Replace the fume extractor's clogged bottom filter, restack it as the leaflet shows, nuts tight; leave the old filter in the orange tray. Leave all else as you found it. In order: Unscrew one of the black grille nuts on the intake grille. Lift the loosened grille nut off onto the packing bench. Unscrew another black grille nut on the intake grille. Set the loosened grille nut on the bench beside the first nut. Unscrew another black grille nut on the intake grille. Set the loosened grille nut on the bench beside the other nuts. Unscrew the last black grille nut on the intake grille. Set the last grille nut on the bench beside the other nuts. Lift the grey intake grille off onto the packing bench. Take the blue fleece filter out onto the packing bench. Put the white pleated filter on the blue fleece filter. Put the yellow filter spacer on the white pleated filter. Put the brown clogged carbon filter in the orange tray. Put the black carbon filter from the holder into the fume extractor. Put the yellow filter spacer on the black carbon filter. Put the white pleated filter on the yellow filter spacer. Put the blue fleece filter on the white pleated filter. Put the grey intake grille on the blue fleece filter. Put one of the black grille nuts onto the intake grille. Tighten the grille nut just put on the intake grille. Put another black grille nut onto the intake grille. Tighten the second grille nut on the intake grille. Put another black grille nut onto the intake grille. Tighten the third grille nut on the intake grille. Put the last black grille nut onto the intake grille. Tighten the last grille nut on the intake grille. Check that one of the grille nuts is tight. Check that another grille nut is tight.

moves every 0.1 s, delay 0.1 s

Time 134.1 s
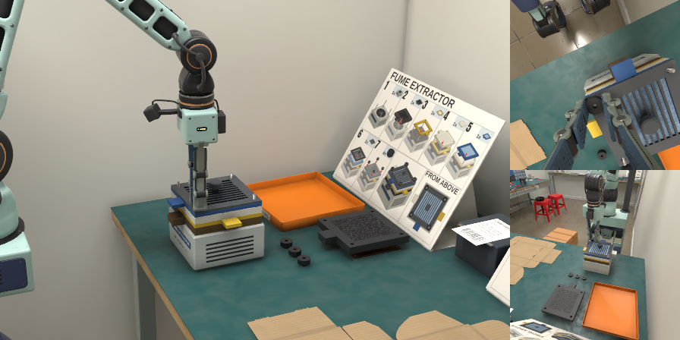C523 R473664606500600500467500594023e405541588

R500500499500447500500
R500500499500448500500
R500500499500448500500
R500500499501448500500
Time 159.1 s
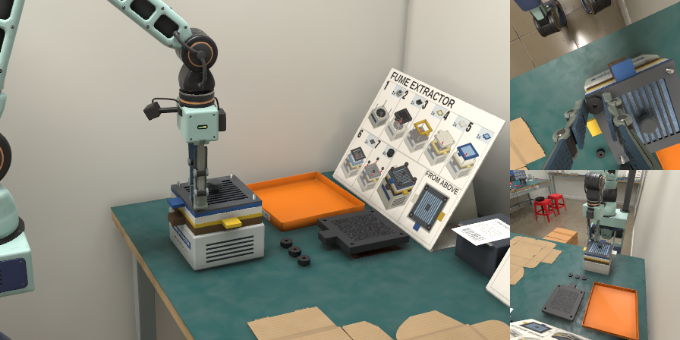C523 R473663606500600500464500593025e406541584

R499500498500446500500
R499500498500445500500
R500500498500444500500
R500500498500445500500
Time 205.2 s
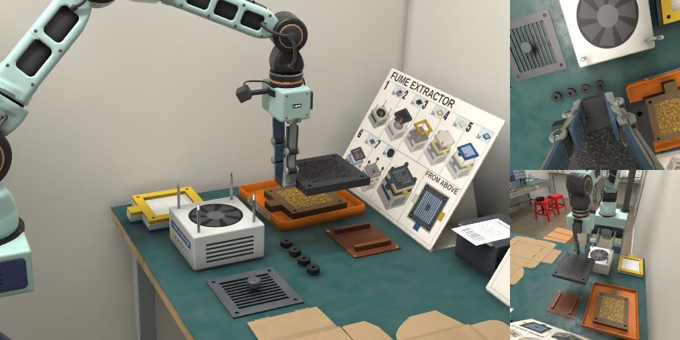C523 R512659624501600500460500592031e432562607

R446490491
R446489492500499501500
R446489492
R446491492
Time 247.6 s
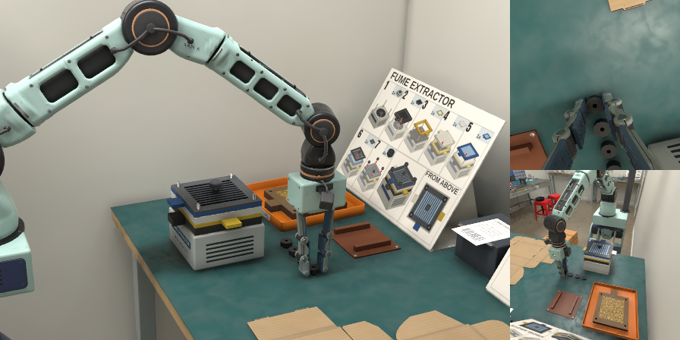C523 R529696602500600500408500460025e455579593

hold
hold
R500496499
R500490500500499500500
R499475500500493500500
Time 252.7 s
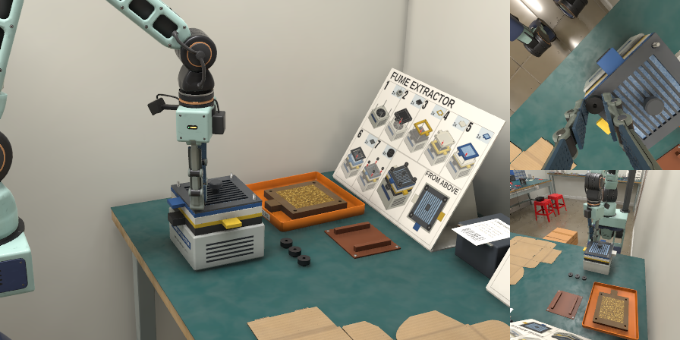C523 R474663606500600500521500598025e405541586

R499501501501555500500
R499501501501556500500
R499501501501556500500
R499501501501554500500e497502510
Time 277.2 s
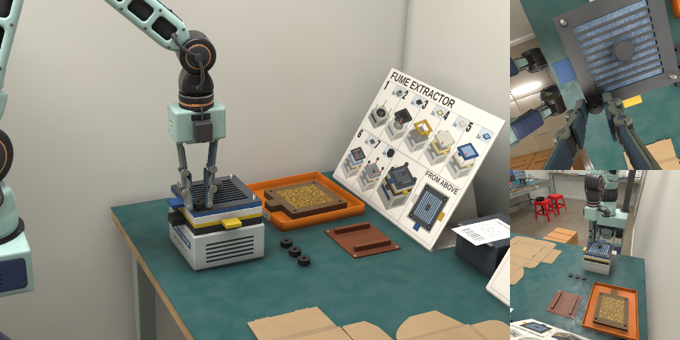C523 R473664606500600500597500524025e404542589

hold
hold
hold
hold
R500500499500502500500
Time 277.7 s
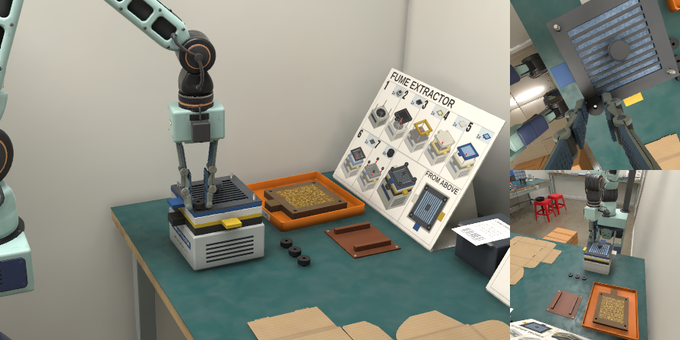C523 R473664607500600500597500525024e404542589

R500500499500505500500
R500500499500505500500
hold
hold
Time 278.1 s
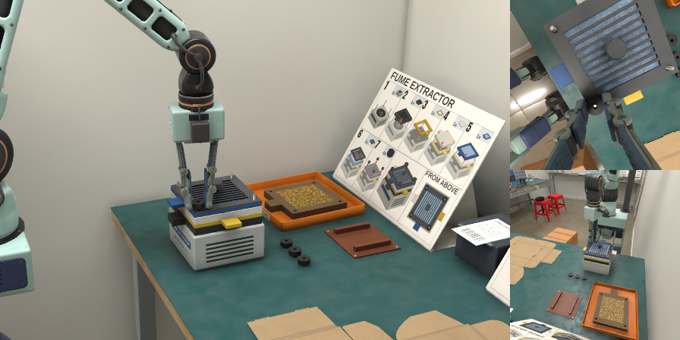C523 R473664606500600500598500520024e404542589

R500500499500506500500
R500500500500510500500
R500500500500507500500
hold
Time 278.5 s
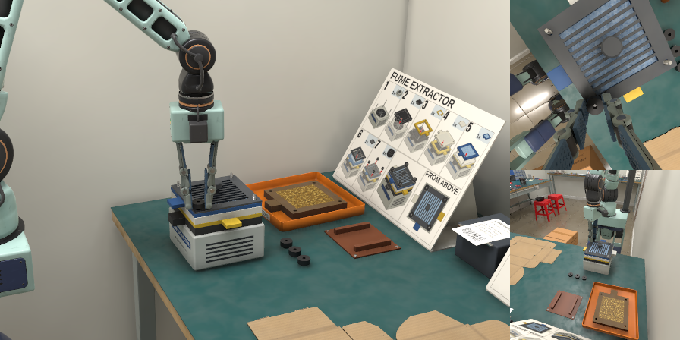C523 R473664606500600500599500512023e404542590

hold
R500500500500508500500
R500500500500513500500
R500500500500509500500
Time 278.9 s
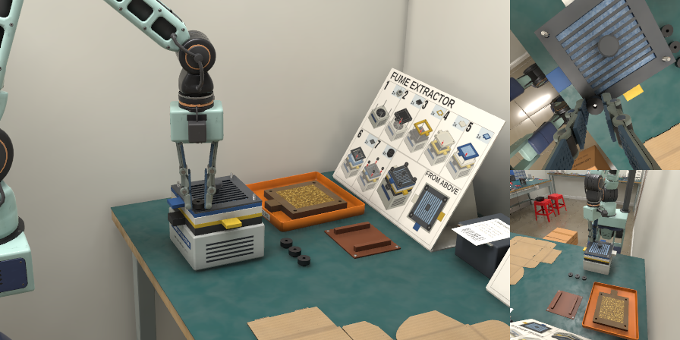C523 R473664606500600500600500506023e404542590

hold
R500500500500502500500
hold
R500500500500501500523
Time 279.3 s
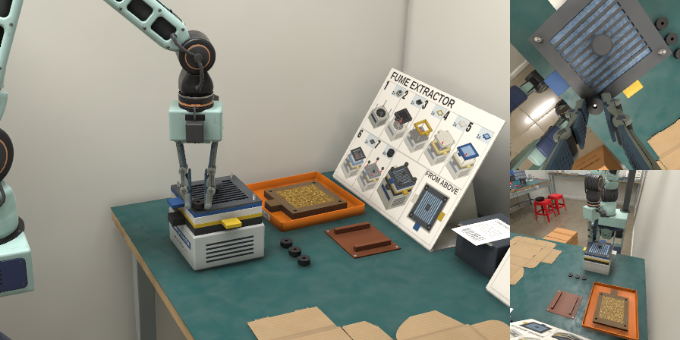C523 R473664606500600500600500499023e404542590

hold
hold
hold
R500499500
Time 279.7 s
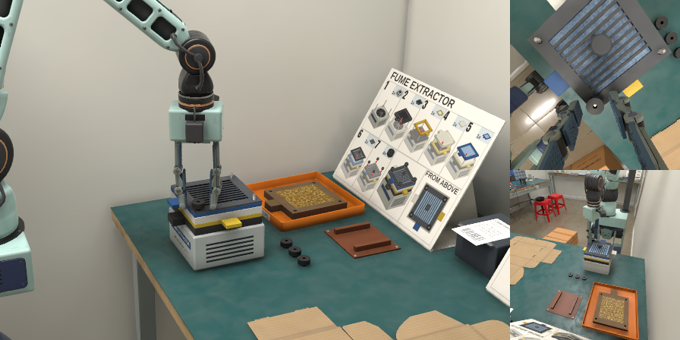C523 R473664606500600500600500498047e404542590

R500493500
R502486500500498500500
R511483501500485500500
R521484502500471500500
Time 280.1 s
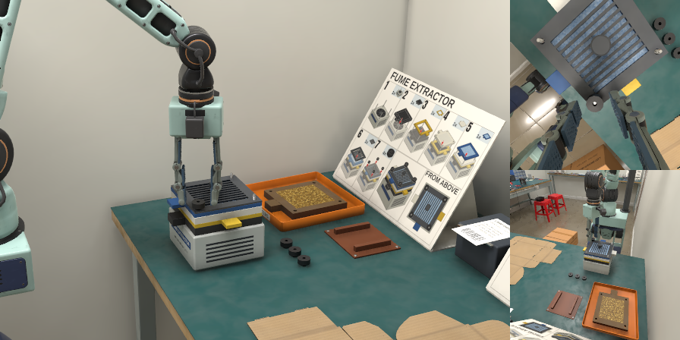C523 R474661606500600500600500499046e403541589

R530490503500459500500
R534496503500453500500
R536500503500450499500
R535501503500449499500
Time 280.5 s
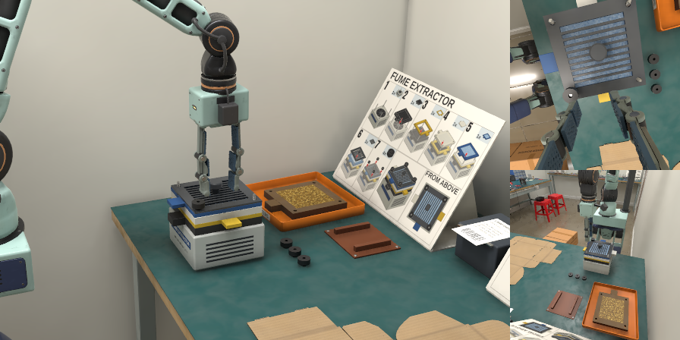C523 R485656607500600500585500553046e410544591

R534502502500449499500
R535502503500449499500
R535503503500450499500
R536504503500449499500
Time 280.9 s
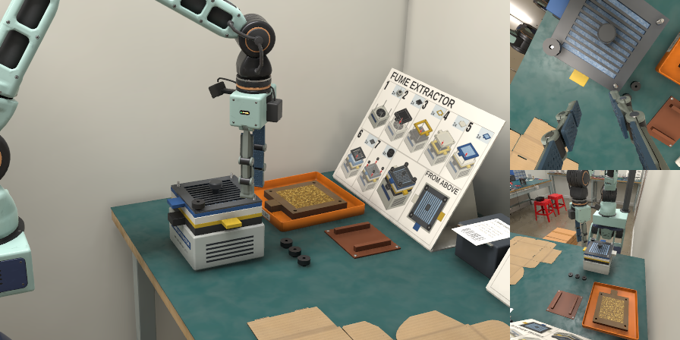C523 R501657608500600500523500597046e423550592

R535507502500449500500
R532511502500450500500
R528517502500450499500
R525524502501449499500
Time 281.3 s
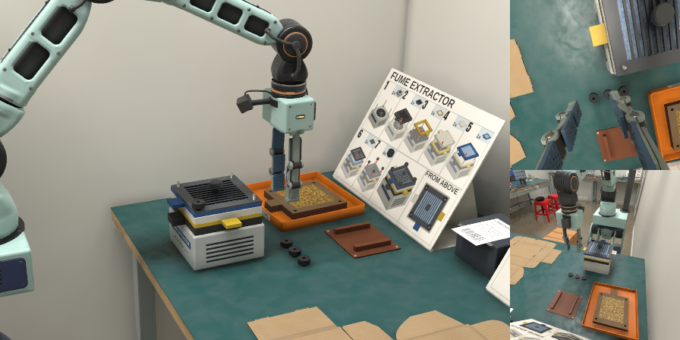C523 R516660609499600500449500586046e437558591

R518530501501449499500
R511533501500449499500
R505533501500450499500
R502535500500451499500
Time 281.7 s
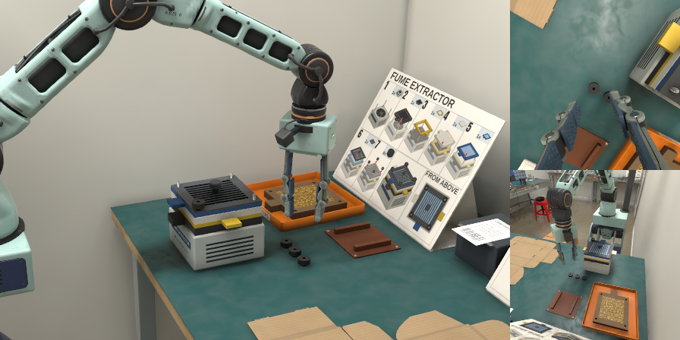C523 R524672610499600500403499525046e448567587

R500535499500459499500
R499531500500471500500
R500522500500485500500
R500513500500495499500
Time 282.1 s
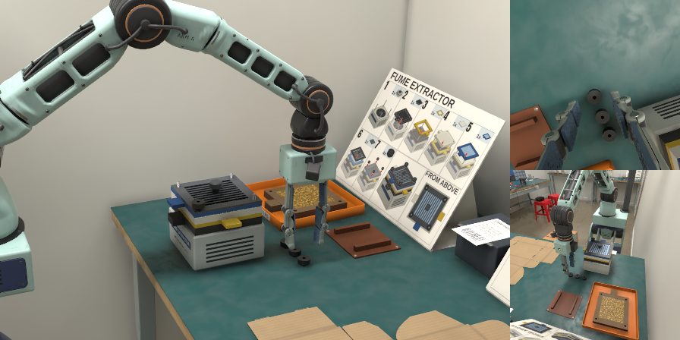C523 R525687610499600500406499465046e453573584

R500505499e500500503
Re499500503
hold
hold
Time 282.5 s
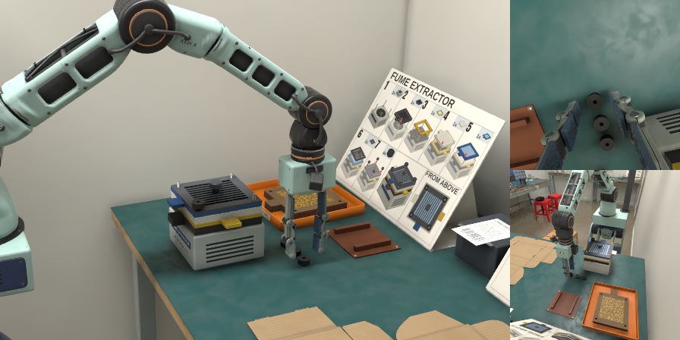C523 R525691610500600500408500460046e454575585

R499506501
R500513501501500500500
R500514501
R500509501
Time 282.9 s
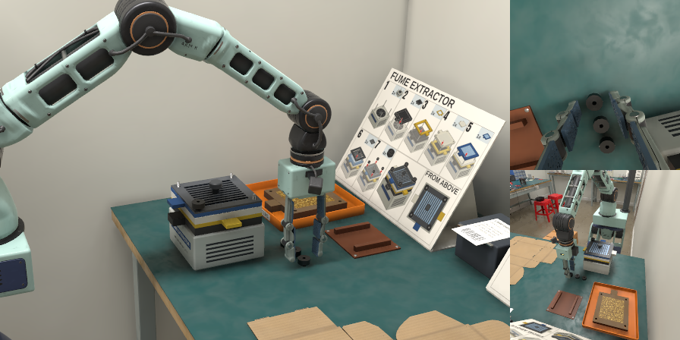C523 R525694610500600500408500460046e455576585

R500504501
hold
hold
R500500500500500500470
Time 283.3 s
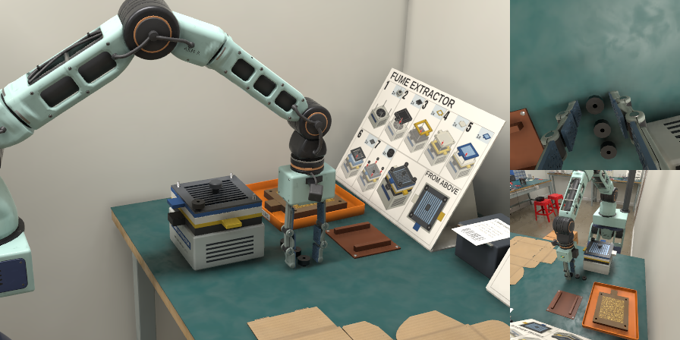C523 R525696611500600500408500460046e456577585

hold
hold
hold
hold
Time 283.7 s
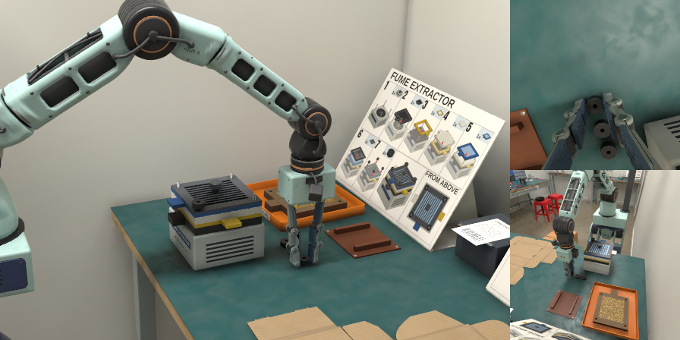C523 R525696611500600500408500460024e456577585

hold
hold
R500500500500500500492
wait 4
R500496500
R500490500500498500500
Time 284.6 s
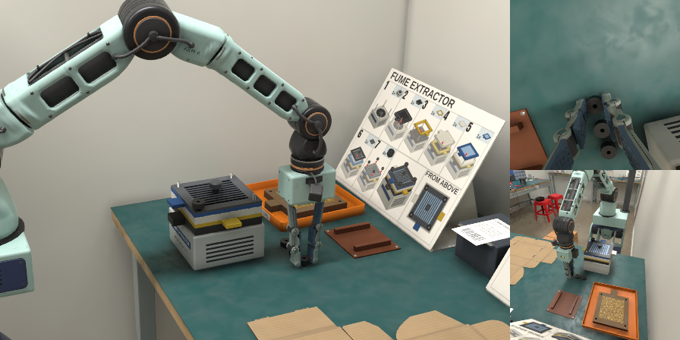C523 R525696611500600500408500460023e456577585

R500476500500490500500
R499462500500481501500
R496452502500473500500
R491451508500468500500
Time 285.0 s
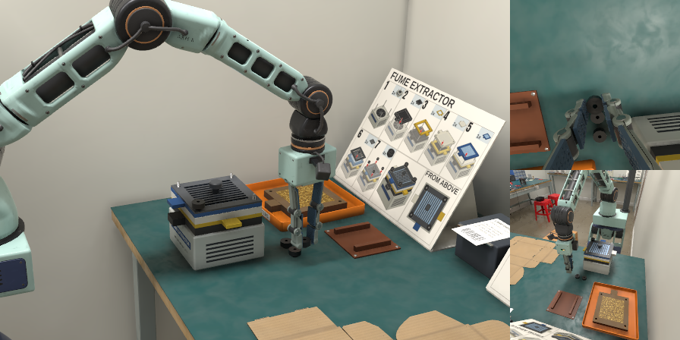C523 R525683611500600501418501442023e453573583

R483455516499465501500
R474460524500464501500
R467470530500465501500
R464478533500465501500
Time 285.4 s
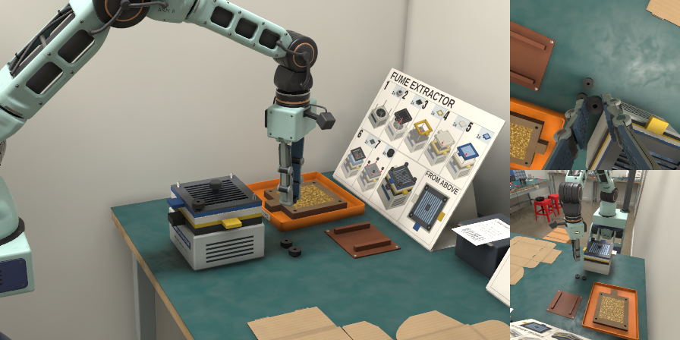C523 R516664619501600501459501409023e445563580

R463484535500465501500
R462485535500465500500
R461487536500465500500
R464492534500468501500
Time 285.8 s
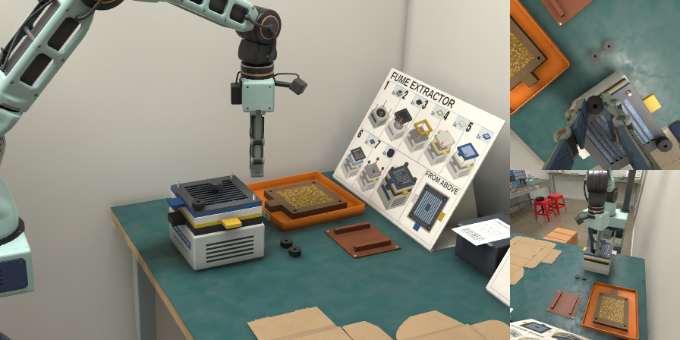C523 R499656635501600500513500401023e436556581

R473503526500477501500
R481512517500486501500
R491513508501493501500
R498510503
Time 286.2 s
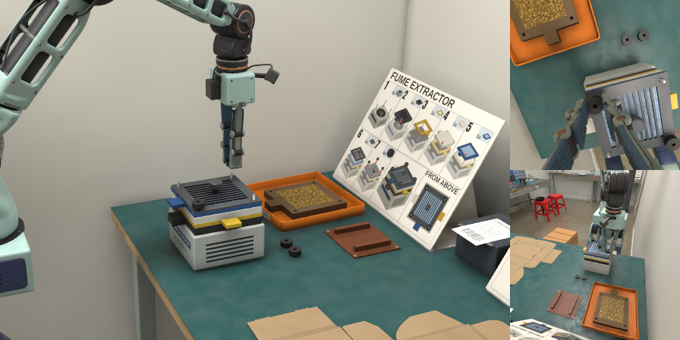C523 R488659645500600500543500410023e434555584

hold
hold
R500500499
hold
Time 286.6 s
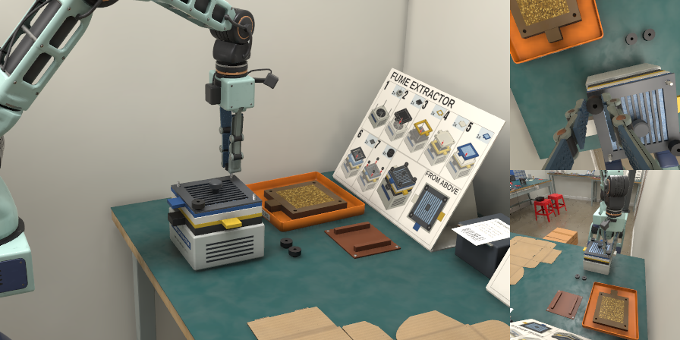C523 R488660645500600501543501410023e435555584

hold
R500501500
R500502500
R500504500
R500505500
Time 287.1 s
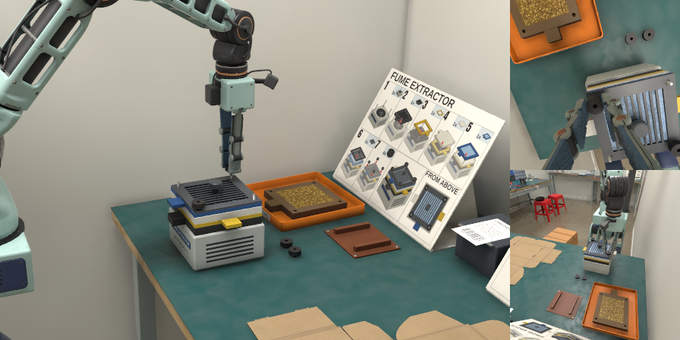C523 R488661645500600501543501410023e435555584

R500506500
R500505500
R500503500
hold
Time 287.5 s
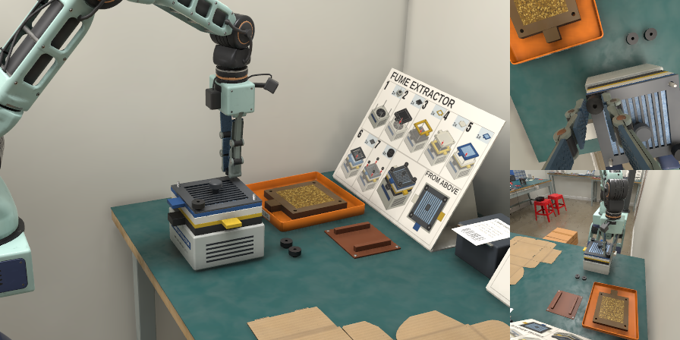C523 R488663645500600500543501410023e436556585

hold
R500502500500523500504
R500502500500546500500
R500502500499555500500
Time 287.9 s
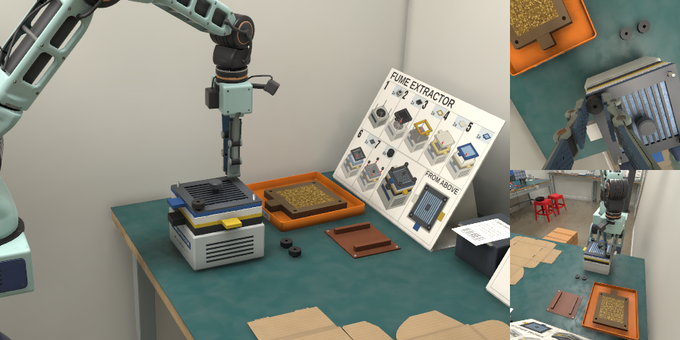C523 R488663645500600501521501402023e435556585

R500502500499556500500
R500502500500555500500
R500502500500556500500
R500502500499555500500
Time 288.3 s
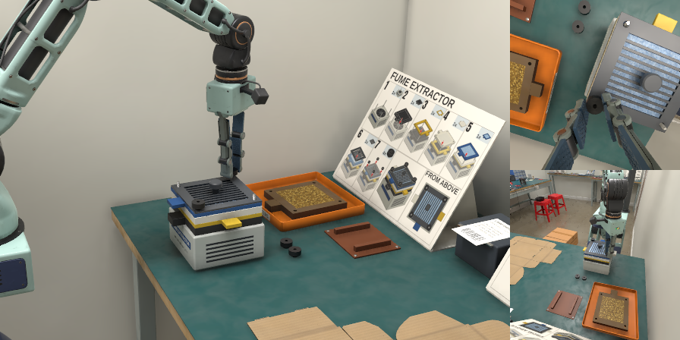C523 R488663645500600501442500419023e431554590

R500502500499557500500
R500502500500555500500e490498514
R500501500500555500500
R500501500500555500500
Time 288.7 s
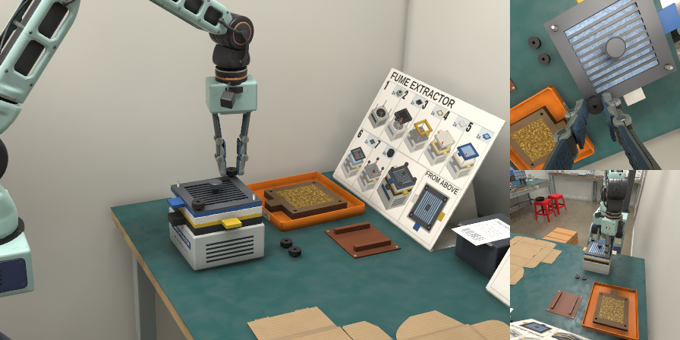C523 R488663645500600501401500489023e427553595

R500501500500556500500
R500501500500556501500
R500501500500555501500
R500501500500555500500
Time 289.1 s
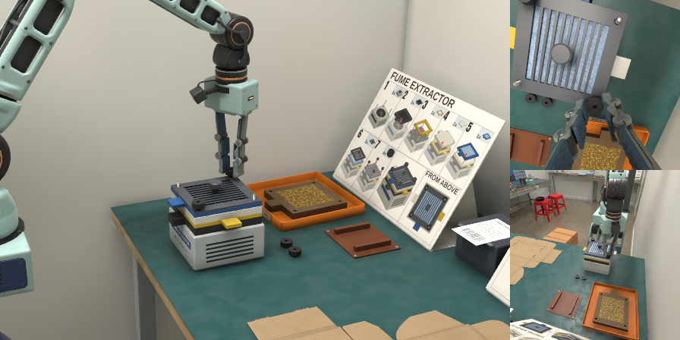C523 R488663645500600500426500567023e424553599

R500501501500556500500
R500501501500555501500
R500501501500554500500
R500501501500554500500
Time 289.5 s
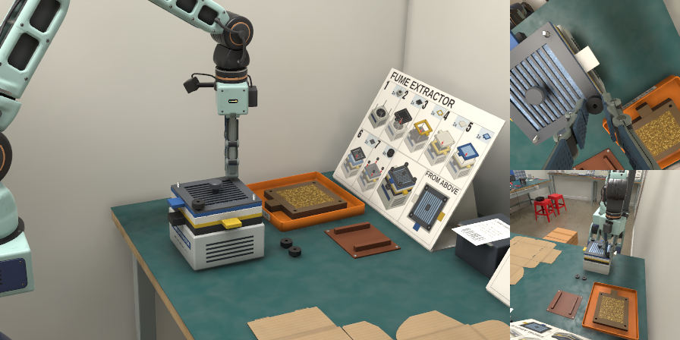C523 R488663645500600500500500600023e421553604

R500501501501555500500
R500501501500556500500
R500501501500555500500
R500500501501555500500
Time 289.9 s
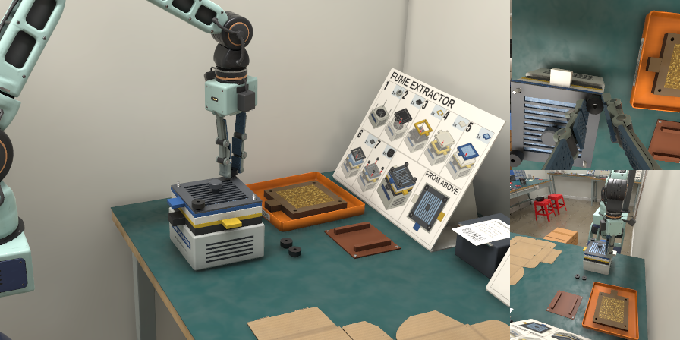C523 R488663644500600500575500566023e418554609

R500500502501554500500
R500500502500555500500
R500500502500555500500
R500500502501554500500e491506515
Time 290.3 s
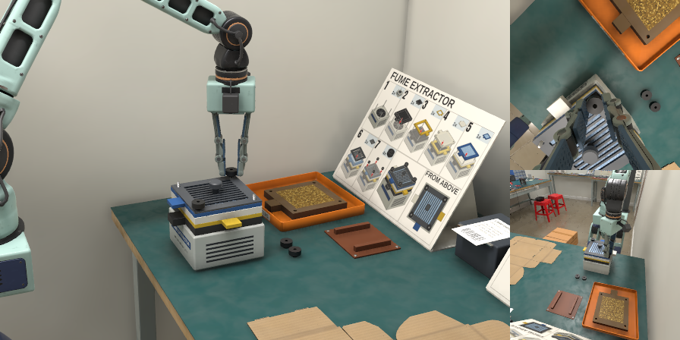C523 R488664644500600500599500489023e415556614

R500500502501551500500
R500500502500532500500
R500500502500512500500
hold
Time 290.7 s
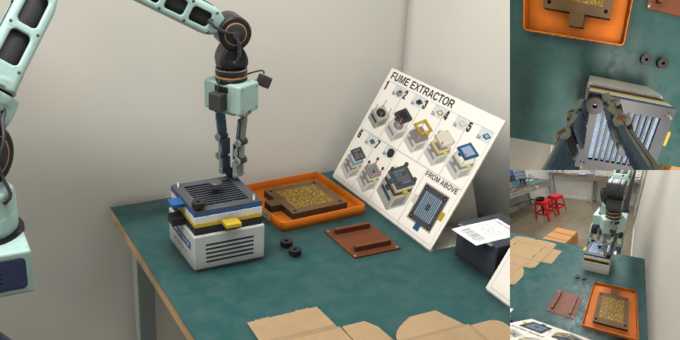C523 R488664644500600500576500435023e412558619

hold
R500500500500500500500
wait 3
R500500501501475500512
R500500502500452500500
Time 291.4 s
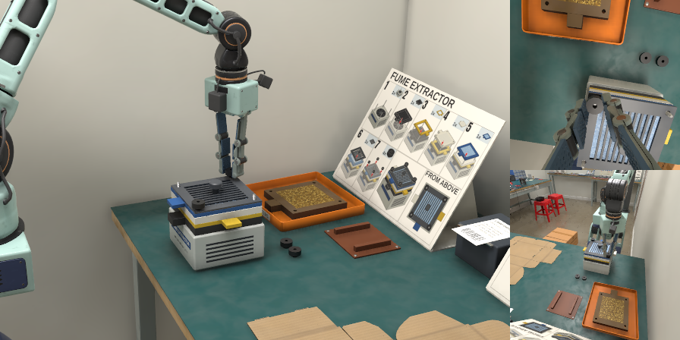C523 R488664644500600500575500434023e412558619

R500500502500445500500
R500500500500444500500
R500500499500446500500
R500500500500445500500
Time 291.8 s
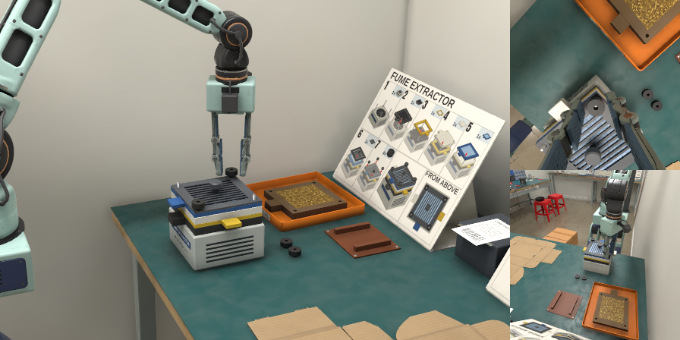C523 R488664645500600500600500506036e415556614

R500500500501445500500
R500499499501446500500
R500500499500445500500
R500501500500445500500
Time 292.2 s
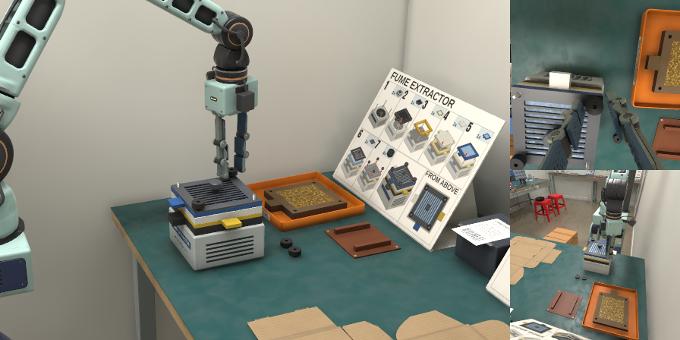C523 R488663645500600500563500578036e418554608

R500500500500446500500
R500499500500445500500
R500500500500445500500
R500500500500445500500
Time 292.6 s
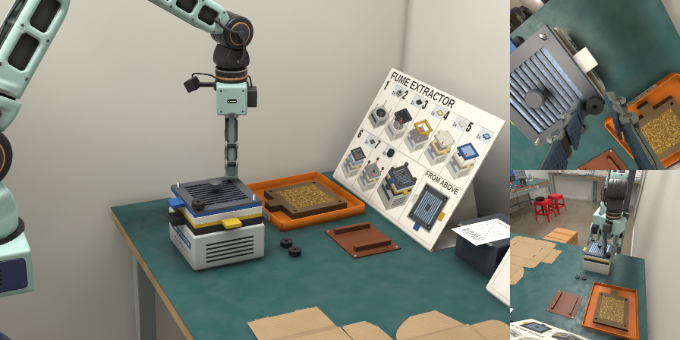C523 R488663645500600500484500599036e422553603

R500500499500445500500
R500500499500446500500
R500500500500446500500
R500500500500446500500
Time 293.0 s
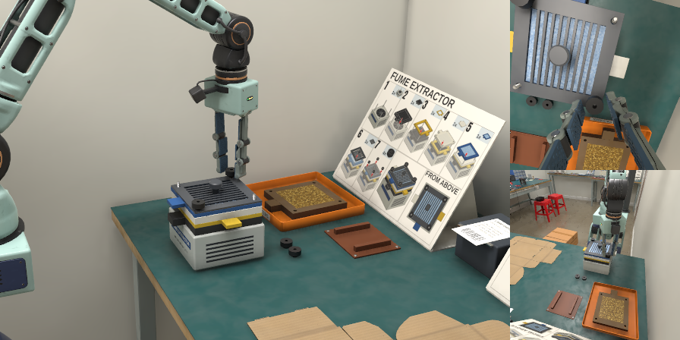C523 R488663645500600500415500553036e425553599

R500500500500445500500
R500501500500446500500
R500501500500445500500
R500500500500446500500
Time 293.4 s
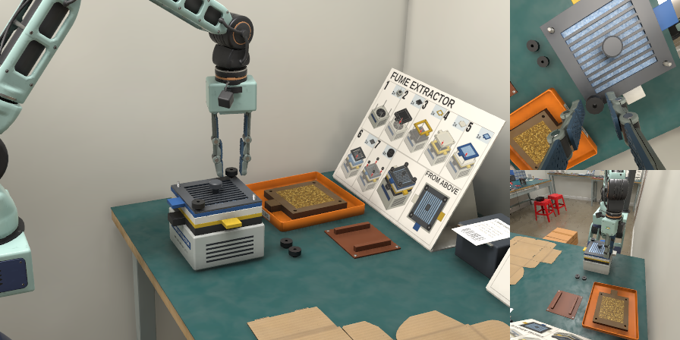C523 R488663645500600500404500473036e428553594

R500500500500446500500
R500500500500444500500
R500500500500446500500e506502492
R500500500500445501500
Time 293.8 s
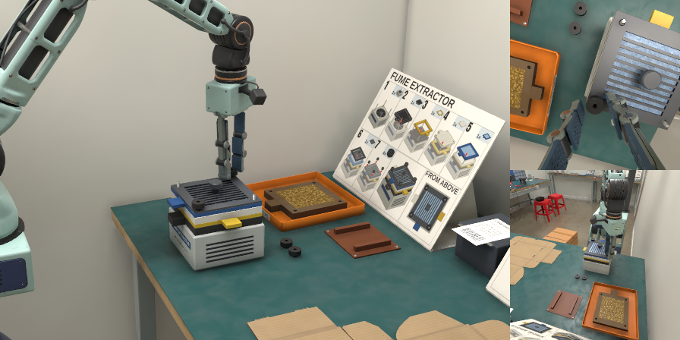C523 R488663645500600500455500411036e431554590

R499500500500446501500
R500500499500453500484
R500500499500491500500
R500500500500533500500
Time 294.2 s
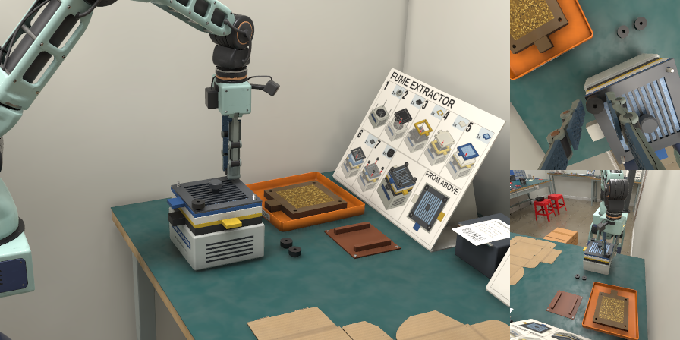C523 R488663645500600500532500405034e435556586

R501500500500552499500
R501500500500556499500
R501500500500555500500
R501500500500554500495
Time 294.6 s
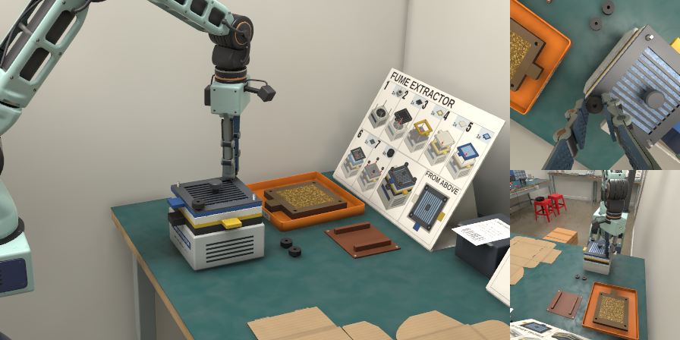C523 R488663645500600500468500405024e432554589

R500500500500556500500
R500499500500555500500
R500499499499555500500
R500499499499555500500
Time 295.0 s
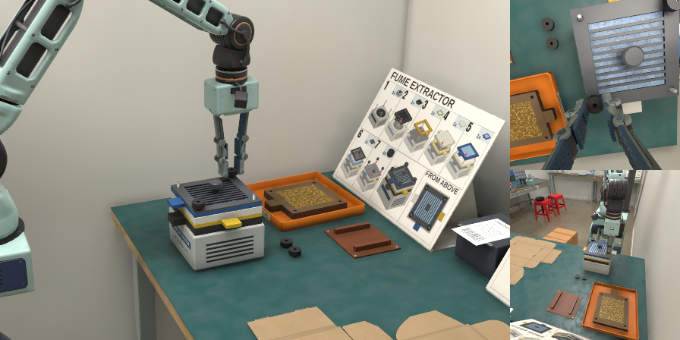C523 R488663645500600501409500459023e428554594

R500499499500554500500
R500499499500555500500
R499499500499555500500
R499499500499555500500
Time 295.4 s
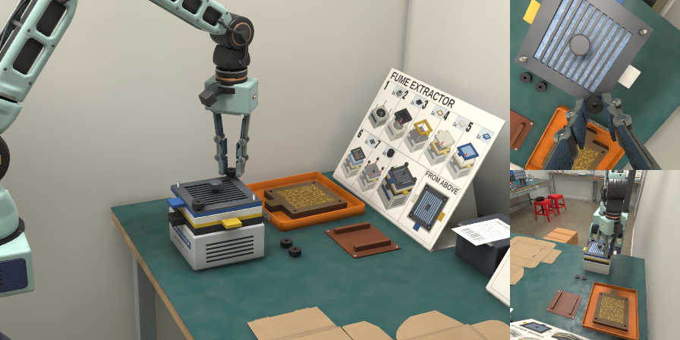C523 R488663645500600501409500541023e425553598

R499499500500554500500
R499499500500555500500e491500513
R498499500500554500500
R498499501500554500500
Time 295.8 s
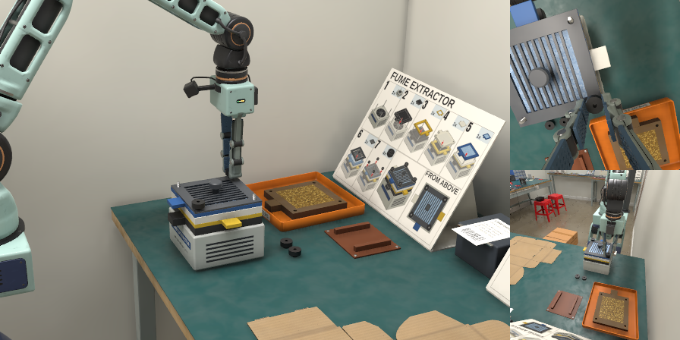C523 R489664645500600500470500595023e422553603

R498499501500555501500
R498498501501554501500
R498498502501555500500
R498498502500555500500
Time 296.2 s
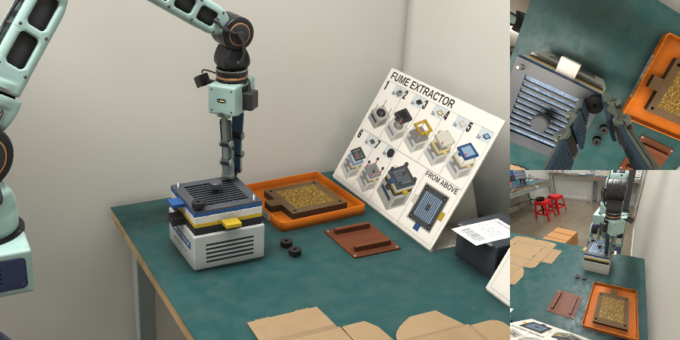C523 R489664644500600500550500586024e419554607

R499498502500555500500
R499498503501555500500
R499498503501554500500
R499498503501554500500
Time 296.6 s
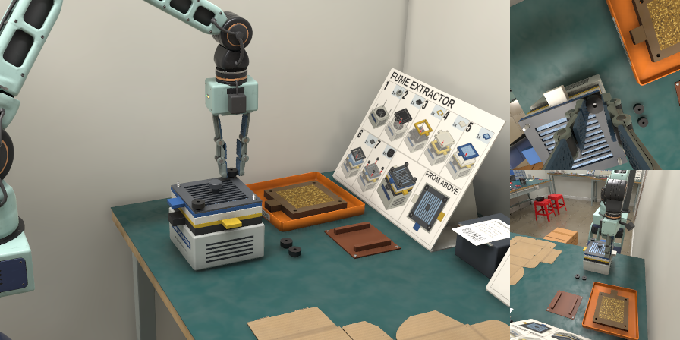C523 R488664644500600500598500520023e416555612

R499498503501554500500
R500498503501551500500e491507515
R500498503501531500500
R500498503500511500500
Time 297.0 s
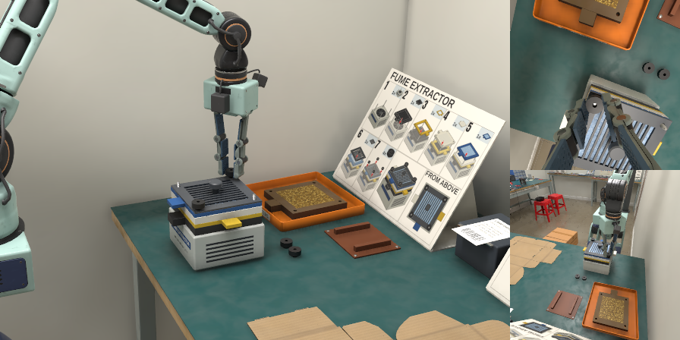C523 R488664644500600500582500442024e412557618

hold
hold
R500500500500500500500
hold
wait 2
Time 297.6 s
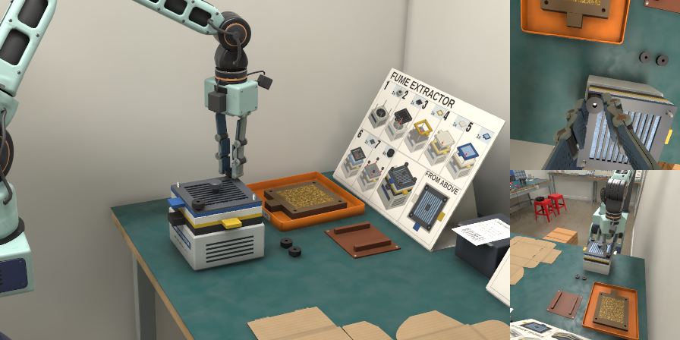C523 R488664644500600499575500434023e412558619

R500499502501475500511
R500498503501452500500
R500498503500444500500
R500500500500446499500
